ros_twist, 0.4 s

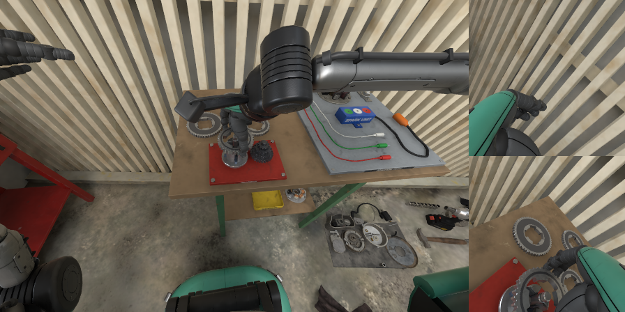R 440 -59 922, 1 -4 -100, 97 23 0, 77, tips 15 3 125, 24 95 126, 6 95 125, -10 43 56, -22 42 51. L 536 260 1078, 75 -57 -34, -60 -80 2, 96, tips 15 12 123, 21 -106 124, 4 -106 125, -13 -107 122, -28 -104 102. Base. Camera 179 -12 1200, 60 -11 -80, -14 -99 3

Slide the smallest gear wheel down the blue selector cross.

right_twist: {linear: {x: -0.001, y: 0.001, z: -0.058}, angular: {x: 0.02, y: 0.00, z: -0.02}}
right_gripper: {position: 0.062}
right_thumb: {thumb_x: 0.000, thumb_y: 0.000, thumb_z: 0.000}
right_index: {index_x: 0.000, index_y: 0.000, index_z: 0.000}
right_middle: {middle_x: 0.000, middle_y: 0.000, middle_z: 0.000}
right_ring: {ring_x: 0.000, ring_y: 0.000, ring_z: 0.000}
right_little: {little_x: 0.000, little_y: 0.000, little_z: 0.000}
left_twist: {linear: {x: 0.000, y: 0.000, z: 0.000}, angular: {x: 0.00, y: 0.00, z: 0.00}}
left_gripper: {position: 0.096}
left_thumb: {thumb_x: 0.000, thumb_y: 0.000, thumb_z: 0.000}
left_index: {index_x: 0.000, index_y: 0.000, index_z: 0.000}
left_middle: {middle_x: 0.000, middle_y: 0.000, middle_z: 0.000}
left_ring: {ring_x: 0.000, ring_y: 0.000, ring_z: 0.000}
left_little: {little_x: 0.000, little_y: 0.000, little_z: 0.000}
cmd_vel: {linear: {x: 0.000, y: 0.000}, angular: {z: 0.000}}
